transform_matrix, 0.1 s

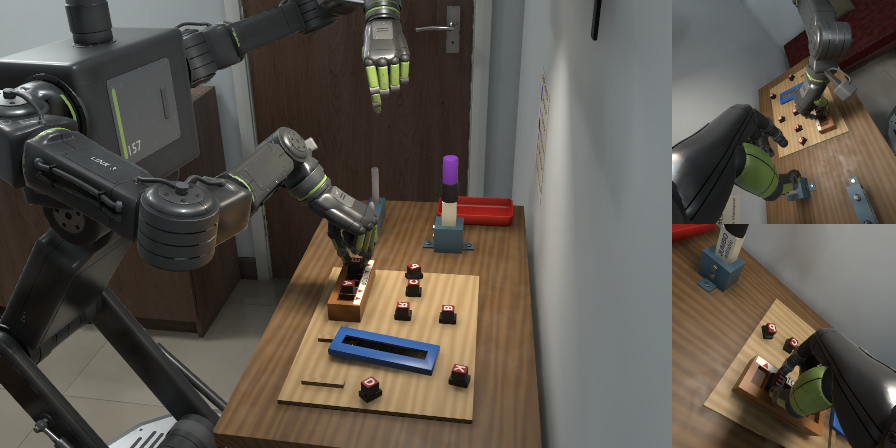R 441 45 63, 1 0 -100, 98 19 1, 5, tips 16 33 124, 15 60 126, 7 45 62, -10 43 56, -22 42 51. L 427 217 283, 0 1 -100, -34 94 1, 20, tips 15 -22 124, 15 -71 125, 7 -43 74, -10 -40 66, -21 -39 60. Base. Camera 807 -883 625, -35 82 -44, 93 37 -5
right matrix: -0.194 0.981 0.011 0.441 0.981 0.194 0.004 0.045 0.002 0.011 -1.000 0.063; gripper: 0.005; thumb: 0.016 0.033 0.124; index: 0.015 0.060 0.126; middle: 0.007 0.045 0.062; ring: -0.010 0.043 0.056; little: -0.022 0.042 0.051
left matrix: -0.939 -0.343 -0.004 0.427 -0.343 0.939 0.009 0.217 0.001 0.010 -1.000 0.283; gripper: 0.020; thumb: 0.015 -0.022 0.124; index: 0.015 -0.071 0.125; middle: 0.007 -0.043 0.074; ring: -0.010 -0.040 0.066; little: -0.021 -0.039 0.060
base: 0.000 0.000 0.000

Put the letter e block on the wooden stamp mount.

right matrix: -0.194 0.981 0.011 0.442 0.981 0.194 0.004 0.045 0.002 0.012 -1.000 0.058; gripper: 0.000; thumb: 0.018 0.060 0.113; index: 0.021 0.033 0.113; ring: -0.011 0.043 0.056; little: -0.021 0.042 0.051
left matrix: -0.939 -0.343 -0.004 0.427 -0.343 0.939 0.009 0.217 0.001 0.009 -1.000 0.283; little: -0.022 -0.039 0.059
